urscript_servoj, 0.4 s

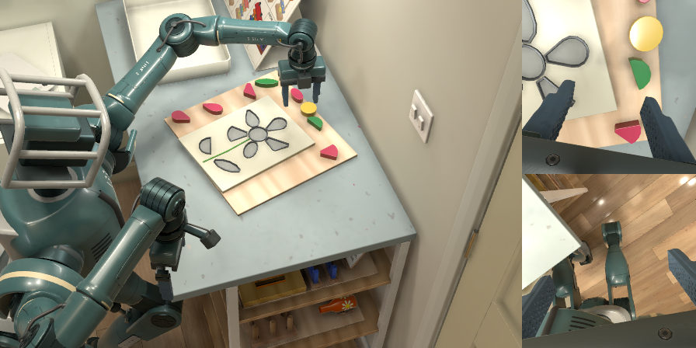R joints -30 138 75 107 -40 103 -115, 311 -164 1113, 0 0 -100, 0 -100 0, 110. L joints 129 54 -126 66 -70 96 -68, 509 457 976, 1 0 -100, 97 26 1, 66. Torso joints 255. Base. Camera 564 -924 2321, -7 64 -77, 99 11 0
servoj([-0.5268, 2.4147, 1.3135, 1.8606, -0.7057, 1.7967, -2.0083]) # right
rq_move(0) # right
servoj([2.2505, 0.9458, -2.1923, 1.1582, -1.2139, 1.6709, -1.1951]) # left
rq_move(103) # left
set_torso([0.255])
set_base([0.000, 0.000, 0.0000])

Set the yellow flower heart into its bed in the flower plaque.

servoj([-0.5267, 2.4139, 1.3135, 1.8626, -0.7058, 1.7960, -2.0080]) # right
servoj([2.1099, 0.9072, -2.1878, 0.8920, -1.2190, 1.6220, -1.0872]) # left
set_base([0.000, 0.000, 0.0003])
